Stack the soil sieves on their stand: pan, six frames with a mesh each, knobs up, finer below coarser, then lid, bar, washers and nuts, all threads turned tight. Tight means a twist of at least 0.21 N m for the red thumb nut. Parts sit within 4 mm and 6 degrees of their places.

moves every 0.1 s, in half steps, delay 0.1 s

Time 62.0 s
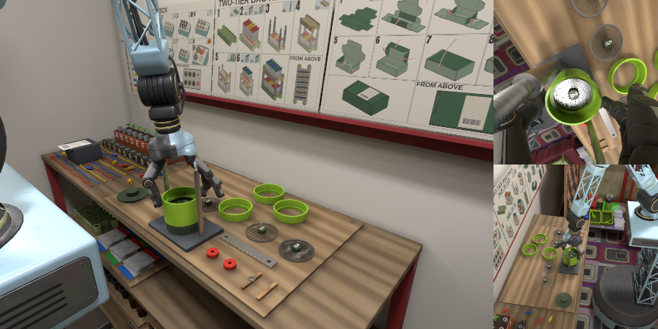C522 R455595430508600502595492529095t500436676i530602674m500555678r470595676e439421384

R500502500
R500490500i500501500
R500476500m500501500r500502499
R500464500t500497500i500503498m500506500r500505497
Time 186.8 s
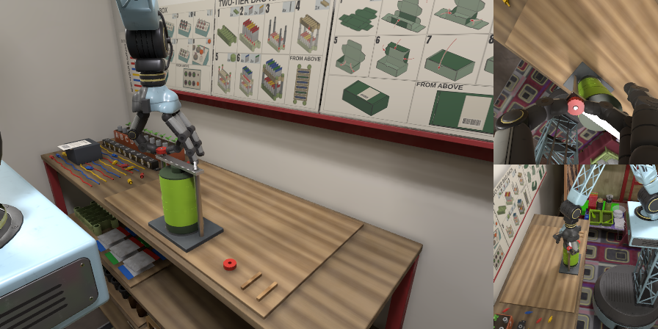C522 R442571443500600500599500488021t500476658i530594677m500521659r470594676e445413369

Rt500506497m500488495
R496502502500494500500t500501499m500497499
R496502502500492500500t500499500m500499500
R498502503499488502500m500499500
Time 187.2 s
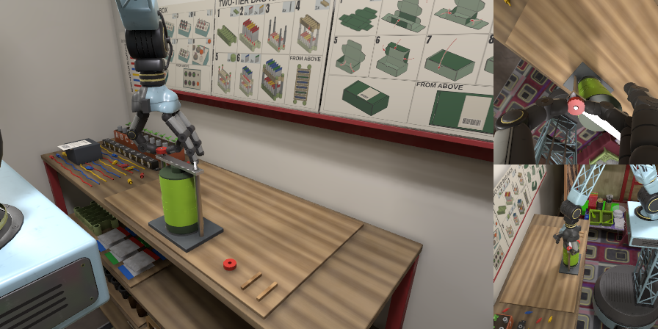C522 R442571443500600501599500490023t500476658i530594677m500522660r470594676e445413369

R498502503497478500500t500499500m500499500
R497504500498462499500t500498500m500500499
R497504500500434500500t500496500m500502499
R497504500500410500500t500497500e542506493
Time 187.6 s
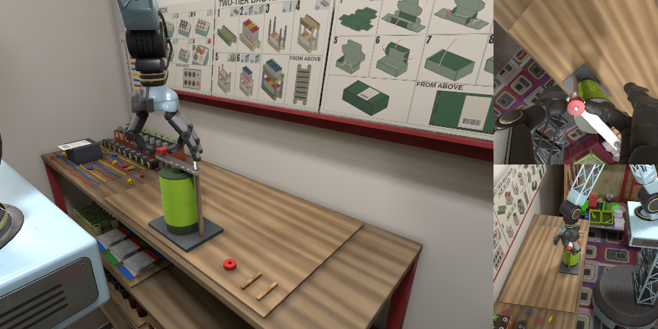C522 R441571443500600500599500512026t500474658i530594677m500524660r470594676e447413369

R500504500500400500500
R500502500500400500500
R500502500500400500500i500510495r500510495
R501502498500400500500i500519490r500517491
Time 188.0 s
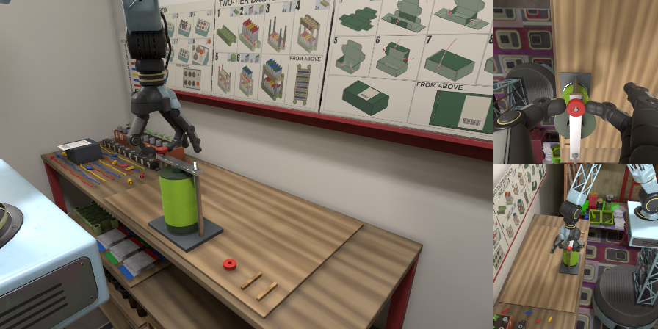C522 R441571443500600501565499576030t500472658i530595676m500525660r470595676e456415368

R501502498497400500500i500523486r500517491e553516491
R500502500497400500500r500516489
R502504501500400500500i500510492r500514489
R501504498500402500500i500508493r500511491e555520492
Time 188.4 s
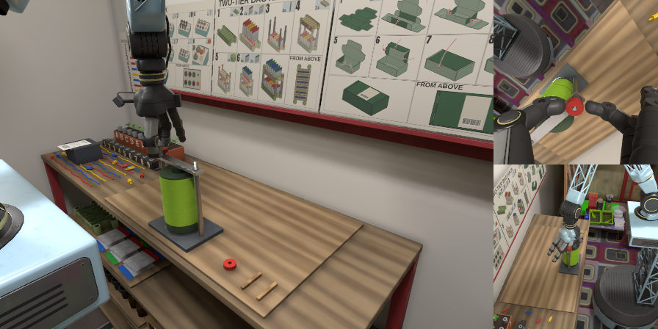C522 R441571443500600500494500600030t500472658i530617663m500525660r470615665e466419367

R500502500500402500500
R502502501500404500500
R500504500500406500500
R498502499500406500500e556532493
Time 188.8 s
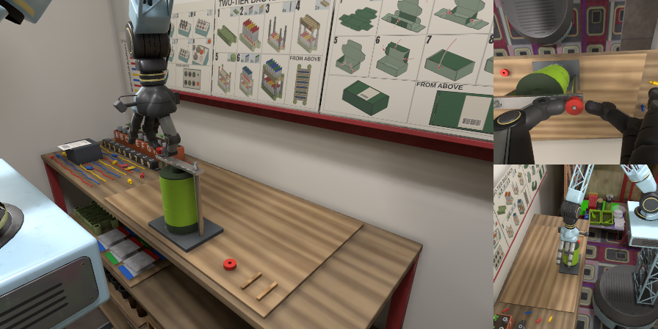C522 R441571443500600500428500569030t500472658i530624657m500525660r470624658e478424366

R500502500500406500500
R502504501500406500500
R498504499498408499500t500501500
R500502500498410499500r500501499e549540496
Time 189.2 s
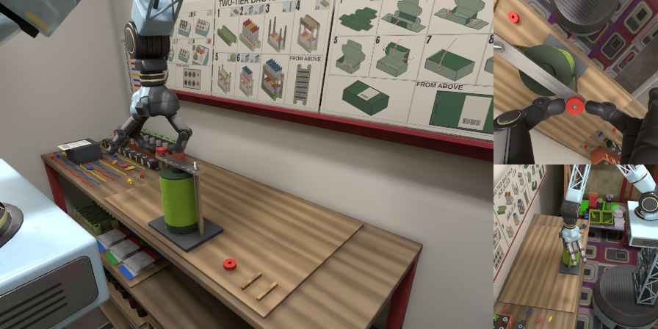C522 R441571443500600500400500504030t500471658i530624657m500525660r470624658e490431365

R500502500500410500500
R500504500500410500500
R500504500500412500500e543542498
R500502500500414500500
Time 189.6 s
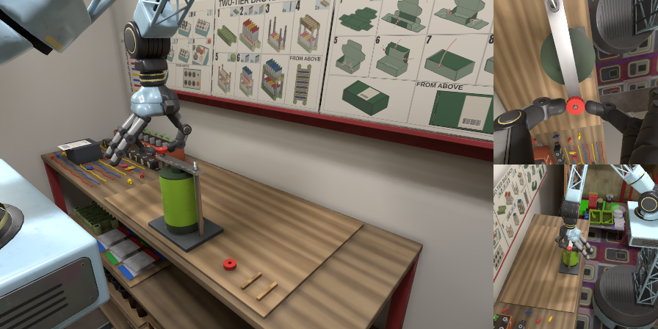C522 R441571443500600500420500440030t500472658i530624657m500525660r470625657e500440364

R503502500500414500500
R498502499500414500500e533542501
R497504500500414500500
R500504500500412500500e532544500
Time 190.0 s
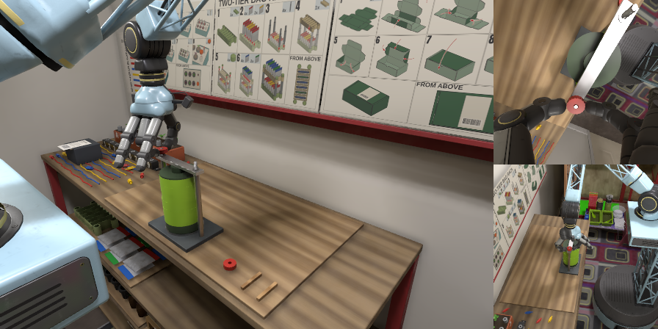C522 R441570443500600500474500403030t500472658i530624657m500525660r470625657e509450364

R500502500500426500500
R500502500500462500500
hold
hold
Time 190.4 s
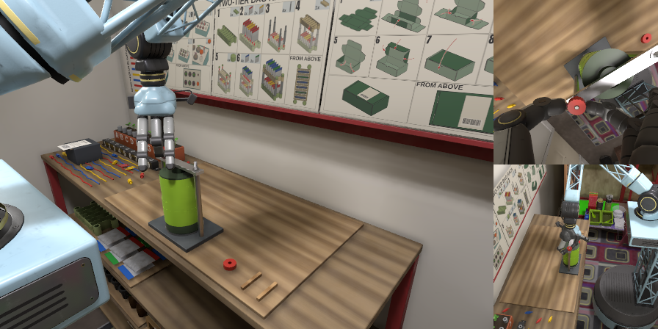C522 R441571443500600500517500401030t500472658i530624657m500525660r470625657e514457364

hold
R501502498500504500500t500503500m500498500
R501502496500508500500t500505500m500496500
R501502496500516500500
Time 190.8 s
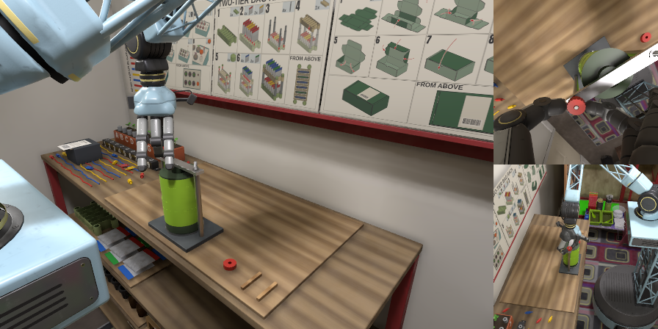C522 R441571443500600500514500401028t500473658i530624657m500525660r470625657e514457364

R501502498500528500500t500499500m500496500e491486499
R500502500500554500500t500499500m500500501
R501502498500578500500t500503498i500497502m500494497r500497503e472462498
R498502499500586500500t500509496i500493506m500487494r500494505
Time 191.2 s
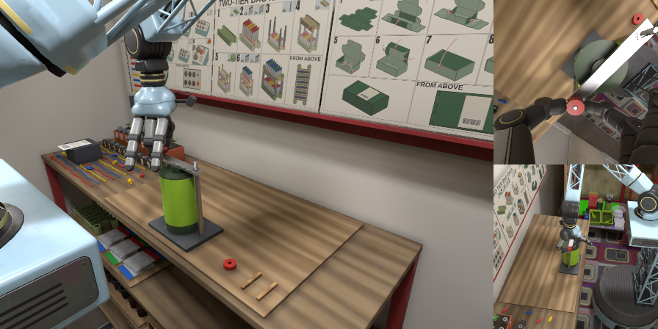C522 R442571442500600500483500401025t500474658i530624657m500522660r470625657e511453364

R500502500500588500500t500512494i500492506m500482490r500493506
R500500500500588500500i500492506m500484492r500492506e462456498
R500500500500588500500t500512495i500492506m500483492r500492506
R500500500500588500500i500492505r500492506
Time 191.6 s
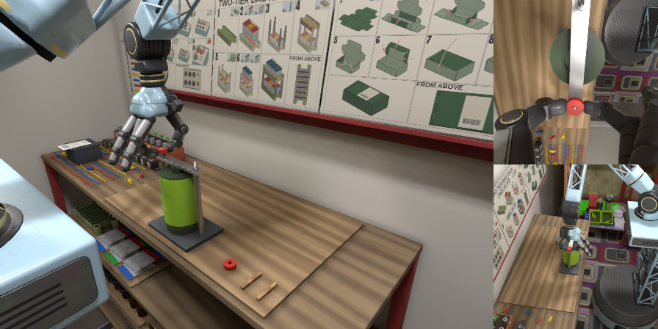C522 R441571442500600500425500433021t500475657i530615664m500520659r470616663e504444364

R500500500500590500500i500492505r500492505e456456496
R500500500500590500500i500492505r500492505
R501500498500592500500t500512494i500492505r500492505e453458497
R500500497500592500500i500492504m500482491r500492505
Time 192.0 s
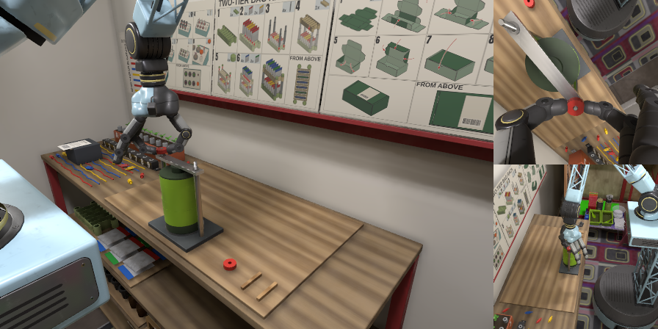C522 R441571443500600500400500496021t500476658i530606670m500521660r470607670e494435365

R500502497500592500500i500492504r500492504
R500502497500594500500i500493504r500493504e448462501
R498500499500596500500
R500500497500596500500r500496502
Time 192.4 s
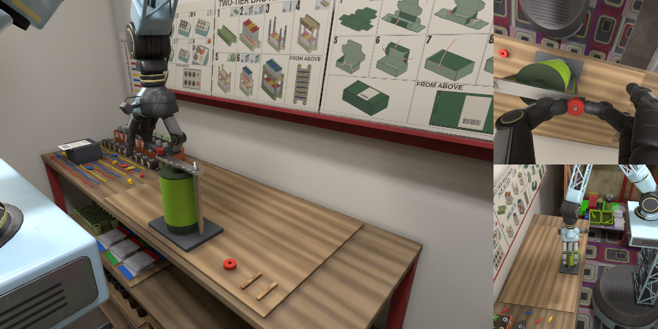C522 R442571443500600500422500563021t500476658i530597675m500521659r470598675e483427365

R500500497501596498500e447470499
R500500497500596500500
R500500497500596500500
R498500499500596500500
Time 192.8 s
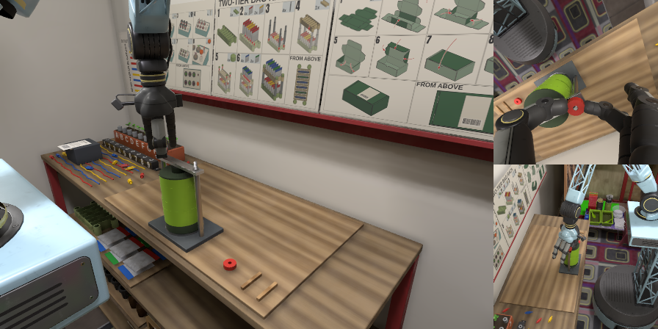C522 R442571443500600500484500599021t500477658i530595677m500521660r470595677e472421366

R498500499500598500500
R500500497500600500500
R498500499500602500500e453482501
R498500499500600500500
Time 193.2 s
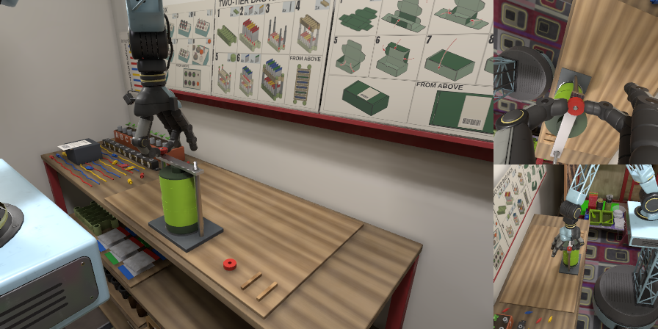C522 R442571443500600500556500583021t500476658i530595677m500521660r470595677e460416368

R498500499500598500500
R498500499500596500500
R498500499500596500500e461490500
R498500499500590500500
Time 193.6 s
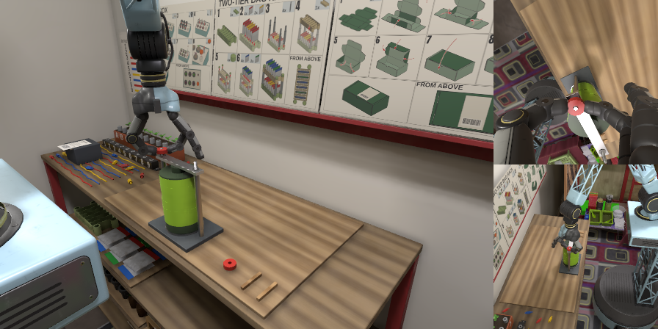C522 R442571443500600500597500522021t500476658i530595677m500521660r470595677e451414369

R498500499500556500500
hold
hold
hold
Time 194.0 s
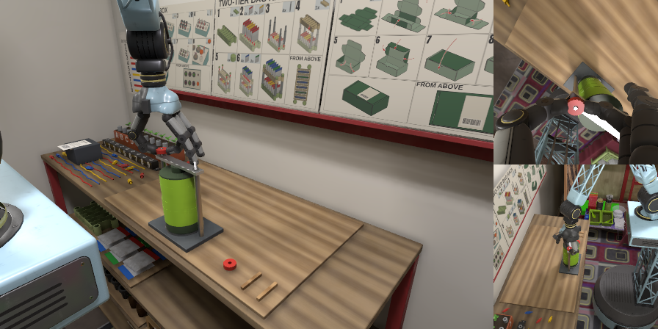C522 R442571443500600500599500488021t500476658i530595677m500521660r470595677e446413369

hold
R498500499500498500500t500508496m500486493
R498500499500496500500t500503499m500495498
R498500499500492500500t500499500m500499500
R498502499500488500500m500499500
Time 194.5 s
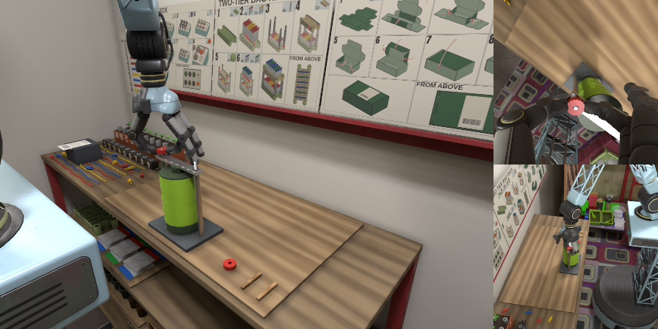C522 R442571443500600500599500489022t500476658i530595677m500521660r470595677e446413369

R498502499500478500500t500499500m500500499
R500502500500464500500t500499499m500500499
R500502500500438500500t500497499m500502499
R500502500498412499500t500496500e538508490
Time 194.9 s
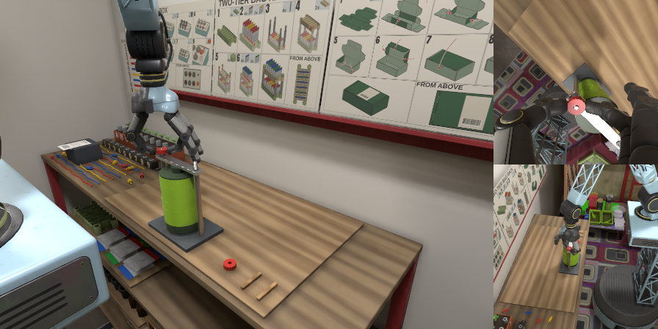C522 R441571442500600500600500506025t500475658i530595677m500524660r470595677e448413369

R500502500500400500500t500497500m500502499
R500502500500400500500t500499500
R501502498500400500500i500504498m500501500r500504498
R500504500500400500500i500516491m500500501r500516491e549512493
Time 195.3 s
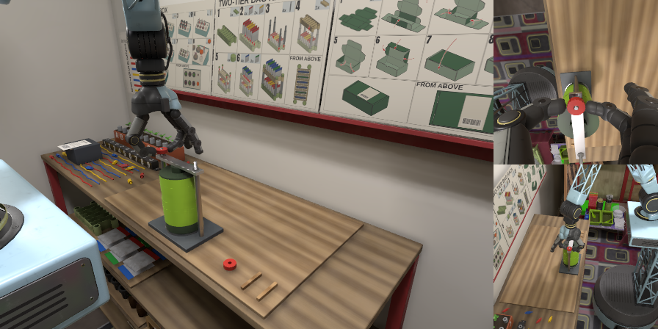C522 R441571442500600500572500570030t500472657i530595677m500526659r470595677e456415368

R500504500500402500500i500517491r500519489
R501504498500402500500i500516490r500519488
R500502500500400500500i500514490r500514490e553520491
R500502500498400499500i500506495r500511492
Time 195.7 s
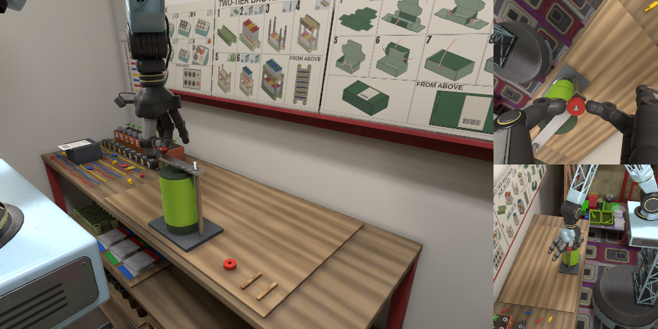C522 R441571442500600501504499600031t500472657i530613667m500526660r470613666e466418367

R503502500498402499500i500507494r500507494
R500502500499404502500i500506495e557528491
R500502500499406502500i500506495r500502498
R503504500500406500500i500504496e556532493
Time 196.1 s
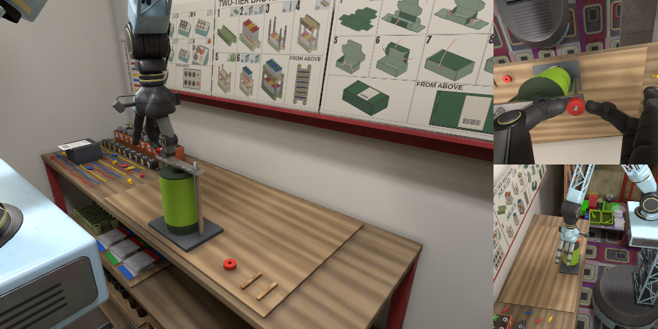C522 R441571442500600500434500575030t500472657i530620661m500526660r470623658e479424365

R500504500500406500500
R500502500500408500500i500501499
R500502500500408500500i500503497e548536494
R498504499500408500500i500503497
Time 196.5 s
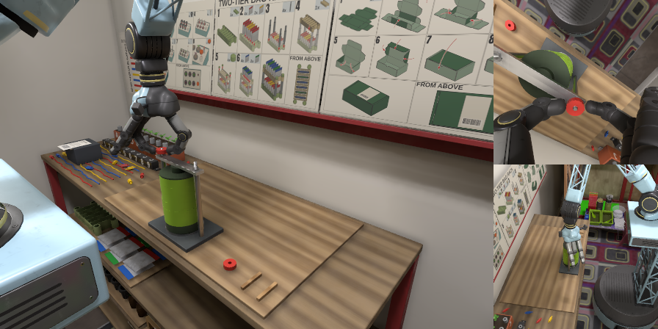C522 R442571442500600500401500514030t500472657i530621661m500526660r470624657e490432365

R500504500500410500500i500505496e547540496
R500502500500412500500i500503497
R500502500500412500500e541540497
R500502500500412500500i500504496
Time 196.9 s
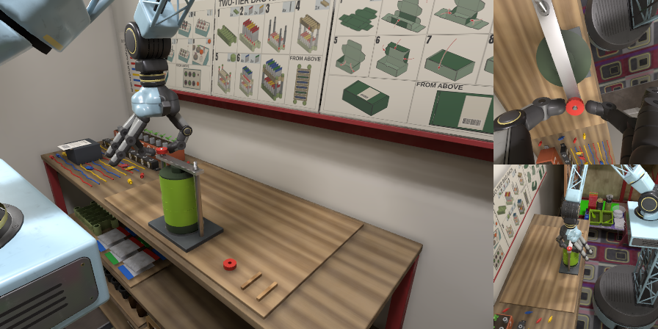C522 R441571442500600500415500447030t500472657i530622660m500526660r470624657e501441364

R500504500500414500500i500503497e538542498
R500504500500414500500
R500502500501414498500e533542498
R500502500501414498500t500500501i500503497
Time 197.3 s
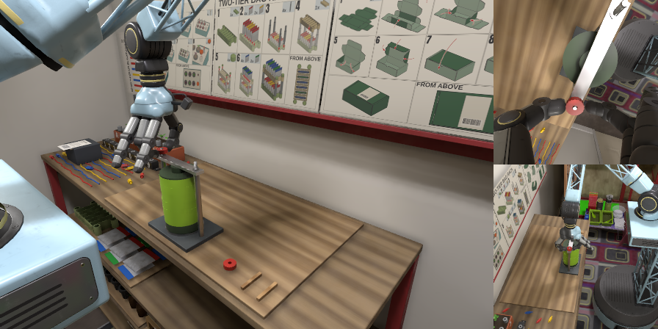C522 R442571442500600500466500406030t500472657i530620661m500526660r470624657e509450364

R498504499500426500500
R498504499500460500500i500503497
Ri500503497
Ri500503497
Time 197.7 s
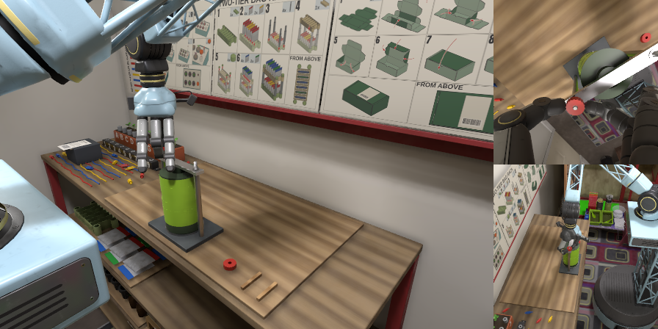C522 R441571442500600500517500401031t500472658i530618663m500526660r470624657e514457364

R500502500i500503497
R500502500500502500500t500503500i500508493m500497500
R500502500500506500500t500505500m500495500
R500502500500512500500m500495500
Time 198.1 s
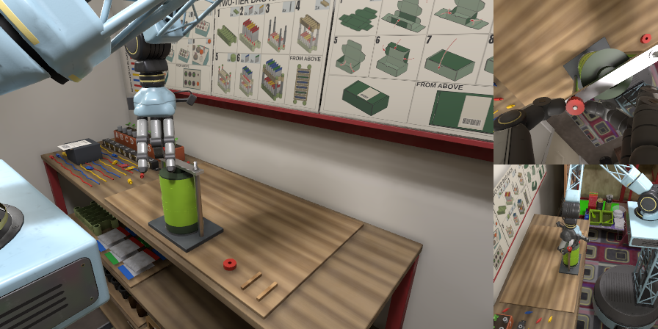C522 R441571442500600500516500401030t500472658i530616664m500525660r470624657e514457364

R500502500500520500500t500499500m500495500
R500502500500534500500t500500499m500498499e491486499
R500502500500558500500t500505497i500501499m500491495r500496504
R500502500500578500500t500510495i500497502m500485492r500493506
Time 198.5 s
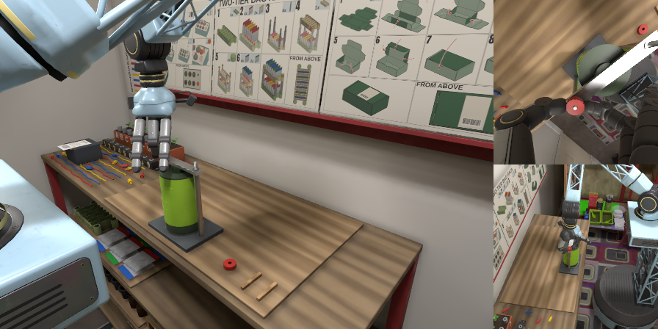C522 R441571442500600500500500400024t500474658i530621660m500522661r470624657e513455364

R500500500500586500500t500511494i500493505m500482490e470458498
R500500500500588500500i500493506m500483491r500492506
R500500500500588500500t500512495i500495503m500482491r500492506
R500498500500588500500i500498501r500492506
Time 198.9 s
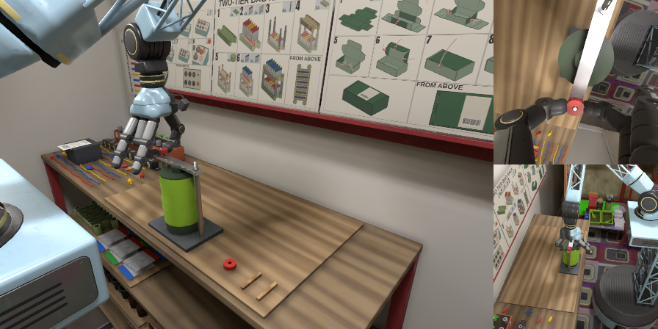C522 R441571442500600500435500424021t500476657i530611668m500520659r470616664e503444365

R501500498502588501500i500497502r500492505e463458494
R501500498502590501500i500493504r500492505
R501500498500590500500r500492505
R500500497500592500500i500496502r500492504e451458497
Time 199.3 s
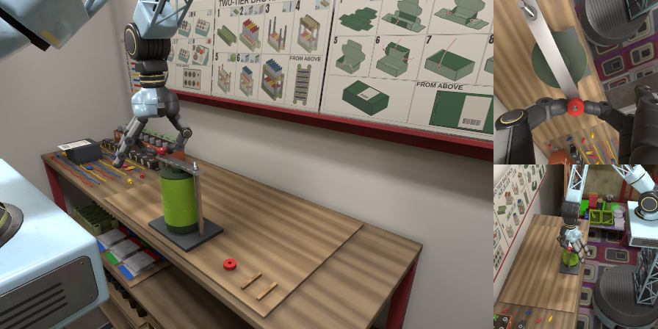C522 R441571443500600500403500474021t500476657i530607670m500520660r470607670e497437365

R500500497500592500500i500496502
R500500497500592500500i500495502r500496502
R500500497500594500500m500481490r500495502
R500500497500596500500i500496502e451466497
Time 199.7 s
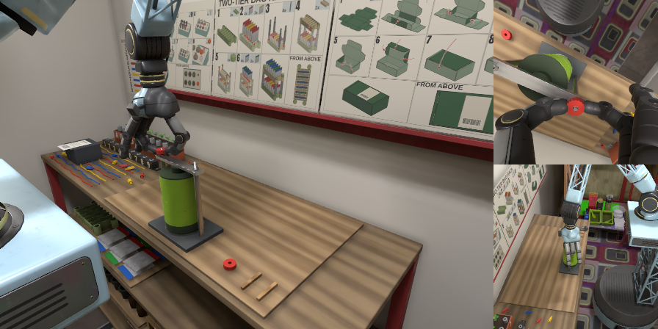C522 R441571443500600500409500542021t500476658i530601674m500520660r470599674e486429365

R500500497500596500500i500496502
R500500497500596500500
R500500497500596500500
R500500497500596500500
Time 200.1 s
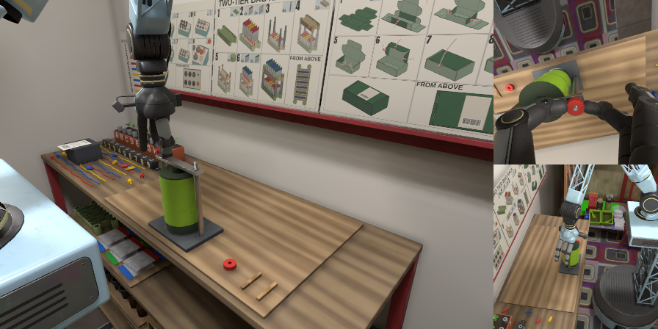C522 R442571443500600500461500592021t500476658i530596676m500520660r470595676e474422366

R500500497500598500500e452476498
R498500496500600500500
R500500497500600500500
R497500498500600500500
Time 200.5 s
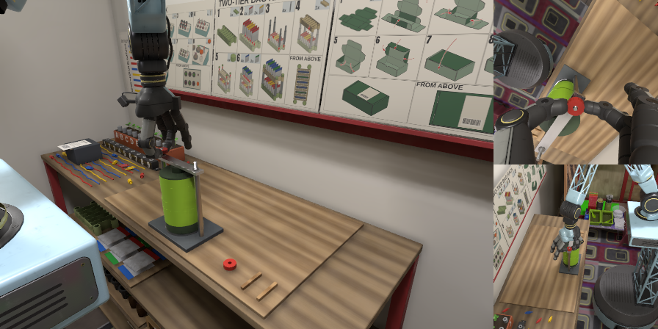C522 R442571443500600500534500594021t500476658i530595676m500520660r470595676e463418367

R497500498500602500500e454482500
R498500499500602500500
R498498499500600500500
R497500498500598500500
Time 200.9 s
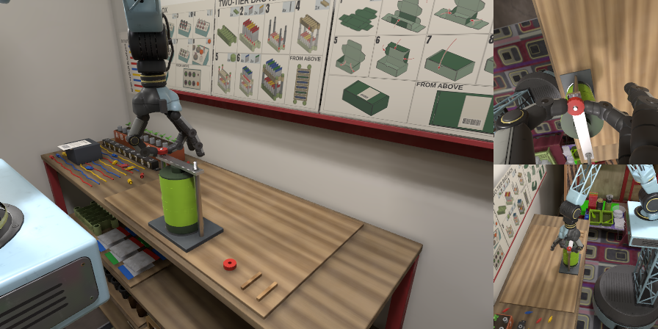C522 R442571443499600500590501543020t500476658i530595676m500520660r470595676e454415369

R498500499501580498500
R498498499500542497500
R498500499500512500500
R498500499
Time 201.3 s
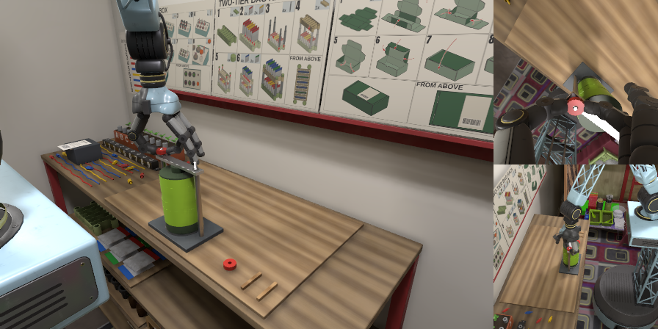C522 R442571442500600500599500489021t500476658i530595676m500521660r470595676e446413370

hold
hold
R498500499498496499500t500509495m500483491
Rt500504498m500492497
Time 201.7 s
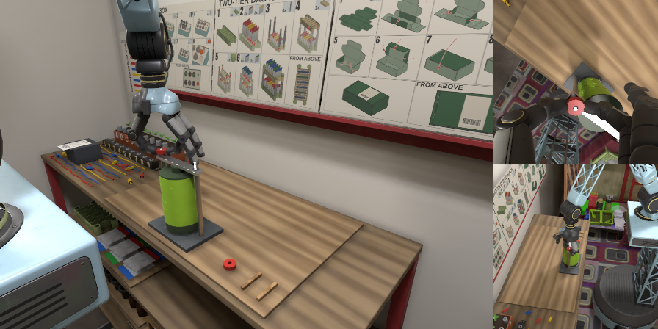C522 R442571442500600500599500488021t500476658i530595676m500521660r470595676e446413369

R498500499500494500500t500499500m500499500
R498500499500488500500m500501500e511498491
R498500499500478500500t500499500
R500502500500464500500t500499500m500500499
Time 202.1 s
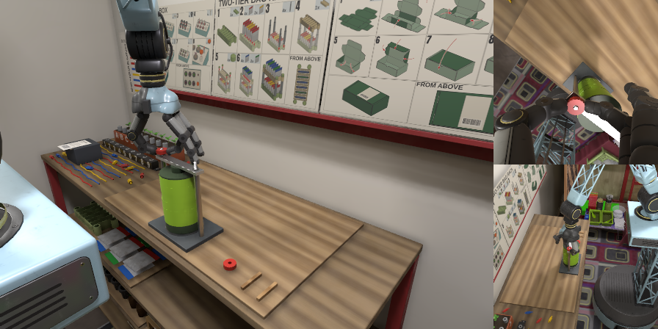C522 R441571442500600500600500493024t500475658i530595676m500523661r470595676e447413369

R500502500500436500500t500497500m500501499
R500502500500412500500t500495500m500502499
R500502500500402500500m500502499
R500502500500400500500t500498500e550510491
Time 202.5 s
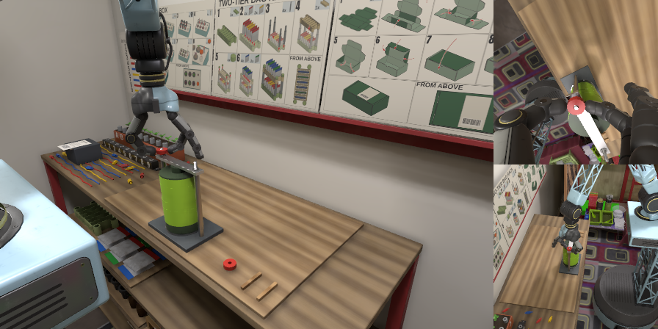C522 R441571442500600500593500538028t500473658i530595676m500525661r470595676e452414368

R501504498499400502500i500504498r500504498
R503504500499400502500t500501500i500516491r500515492
R500502500500400500500i500519489r500520489
R498502499500400500500i500519488r500519488
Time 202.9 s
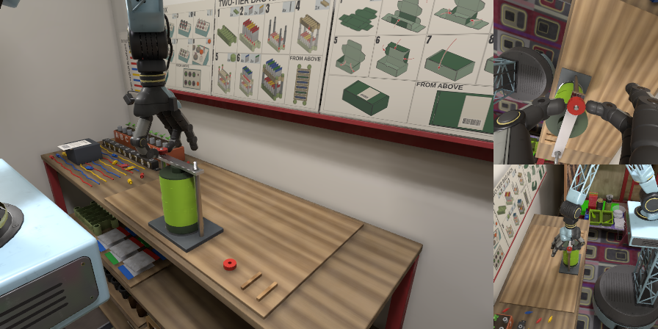C522 R442571442500600500540500591032t500471658i530600674m500526660r470599674e463417367

R501502498500402500500i500515489r500515489e553520491
R503502500500402500500i500511492r500510492
R500502500500402500500i500507494r500507494
R498504499498404499500e553528493
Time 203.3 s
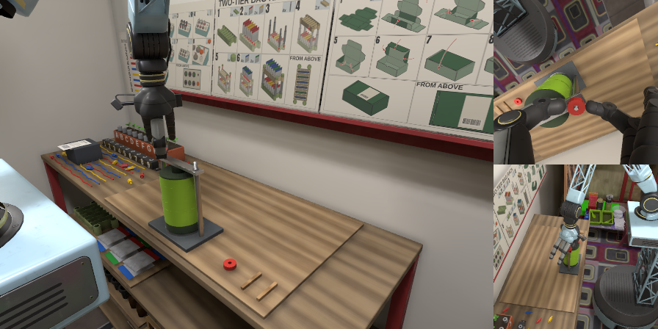C522 R442571442500600500466500594031t500472658i530621660m500526660r470621660e473421366

R500504500498404499500
R502502501500406500500i500501499r500501499
R500502500500406500500e553534493
R500504500500408500500
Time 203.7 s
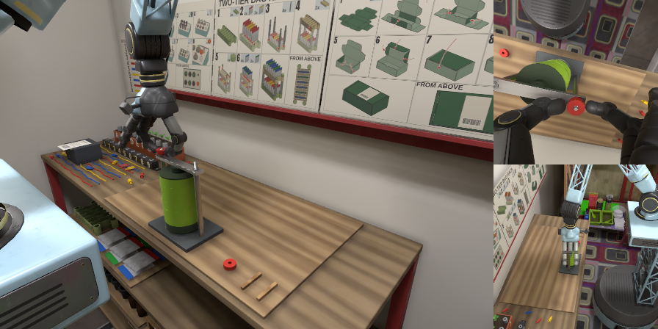C522 R441571442500600500412500547031t500472658i530624657m500526660r470624657e485428365

R502504501500408500500
R500502500500410500500e549538496
R498502499500410500500
R500504500500410500500
